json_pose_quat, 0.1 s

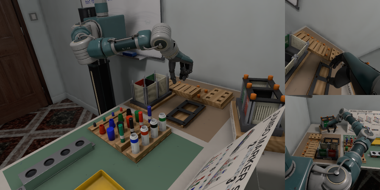R 651 -89 168, 0 1 -100, 14 99 1, 33, tips 15 23 125, 24 71 126, 7 71 125, -10 41 66, -21 39 59. Base. Camera 1071 -715 490, -64 62 -46, 72 69 -8
{"arm": {"position": [0.651, -0.089, 0.168], "rotation": [0.002, 0.068, 0.998, 0.007], "gripper": 0.033, "thumb": [0.015, 0.023, 0.125], "index": [0.024, 0.071, 0.126], "middle": [0.007, 0.071, 0.125], "ring": [-0.010, 0.041, 0.066], "little": [-0.021, 0.039, 0.059]}, "base": [0.000, 0.000, 0.000]}

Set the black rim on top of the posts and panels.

{"arm": {"position": [0.671, -0.086, 0.142], "rotation": [0.003, 0.000, 1.000, 0.002], "gripper": 0.032, "index": [0.024, 0.070, 0.126], "middle": [0.007, 0.070, 0.125], "ring": [-0.010, 0.041, 0.065], "little": [-0.021, 0.039, 0.060]}}
